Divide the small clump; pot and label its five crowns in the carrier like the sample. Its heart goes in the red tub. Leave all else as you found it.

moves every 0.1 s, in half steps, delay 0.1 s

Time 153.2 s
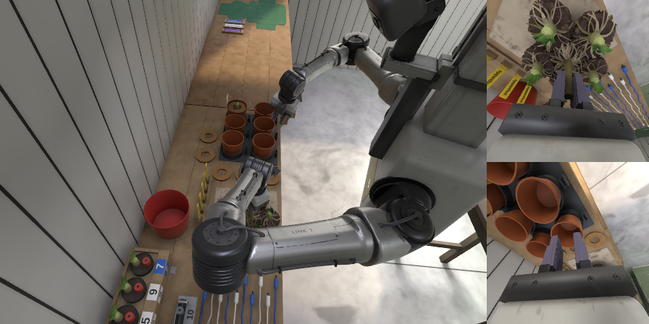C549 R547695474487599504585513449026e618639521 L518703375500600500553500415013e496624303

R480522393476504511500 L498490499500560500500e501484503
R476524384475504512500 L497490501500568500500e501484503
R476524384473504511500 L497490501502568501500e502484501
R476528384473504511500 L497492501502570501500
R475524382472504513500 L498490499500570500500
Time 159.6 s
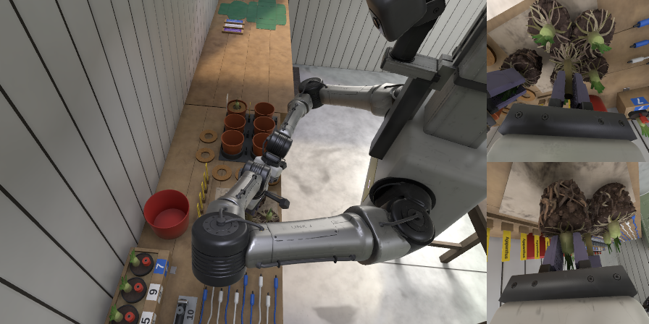C549 R523711400462580453578500437021e580671494 L518707375500600500444500417013e496623306

R510444598500504500500
R511452606500504500500
R510458608500504500500
R511464610500504500500
R511466610500504500500
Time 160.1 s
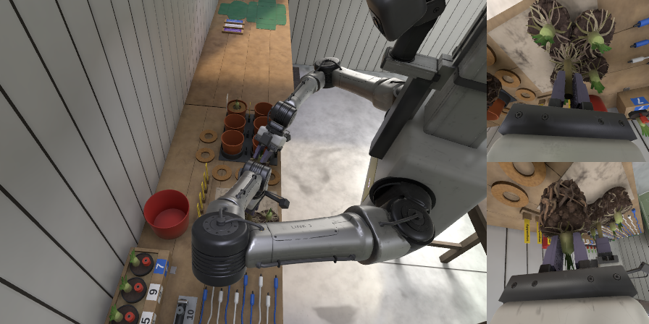C549 R526698423461580454576500435021e596658510 L518707375500600500444500417013e496623306

R511468610500504500500
R511472610500504500500
R510476612500504500500e576470526
R510478615500504500500e572470521
R510480615502504501500e568474516
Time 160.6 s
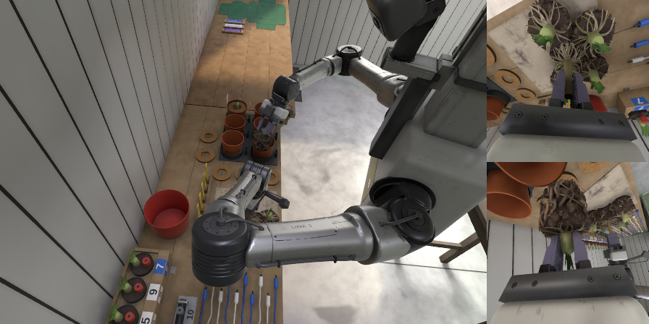C549 R530690454460580456573499432021e616649519 L518707375500600500444500417013e496623306

R511482613502504501500e562478512
R511486613500504500500
R510488615500504500500
R512492616500504500500
R512498616500504500500
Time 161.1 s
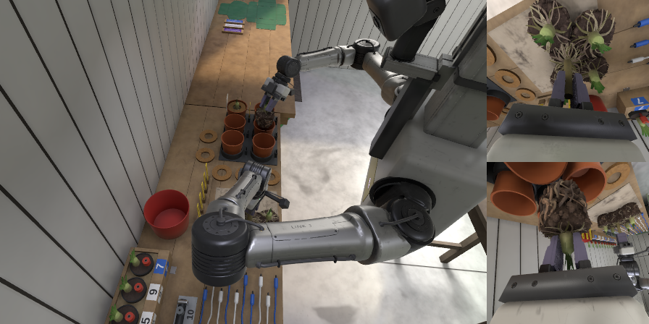C549 R533686484458580457571500430021e632644522 L518707375500600500444500417013e496623306

R510506615500504500500
R510512612502504501500
R510532600500504500500
R509548585500504500500e498508499
R505560551500504500500
